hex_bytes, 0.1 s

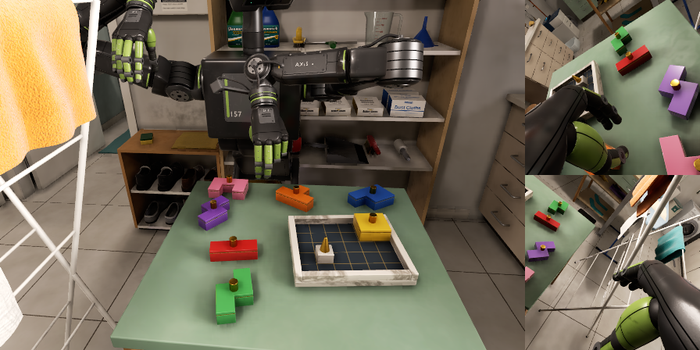R -279 165 838, 0 100 0, -10 0 -100, 96, tips 15 -12 123, 21 106 124, 4 106 125, -13 107 122, -28 104 102. L -9 357 704, -2 100 0, -15 -1 99, 30, tips 15 -24 125, 24 -69 126, 6 -69 126, -10 -40 66, -21 -39 59. Base. Camera 446, -1 47 88, 100 2 0

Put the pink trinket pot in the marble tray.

7FA7FB8008008008000008008008008008008008008008008008008008008008008D18C78208037EA7B3B04800800800800800800800800800800800800800800800800800800
